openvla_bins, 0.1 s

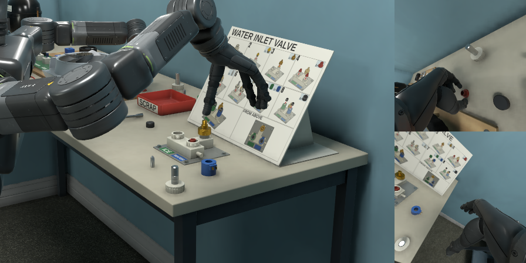R 70 -52 1326, -1 95 31, 85 -16 50, 96, tips 15 -12 123, 21 106 124, 4 106 125, -13 107 122, -28 104 102. L -182 -157 2223, -22 90 38, -36 29 -89, 16, tips 15 -25 124, 15 -70 125, 7 -43 74, -10 -40 66, -21 -39 60. Camera 564, 1 -95 -31

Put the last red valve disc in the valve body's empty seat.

128 128 128 128 128 128 255 128 128 128 128 128 128 128 128 128 128 128 128 128 128 128 128 128 128 128 128 128 30 128 128 128 128 128 128 128 128 128 128 128 128 128 128 128
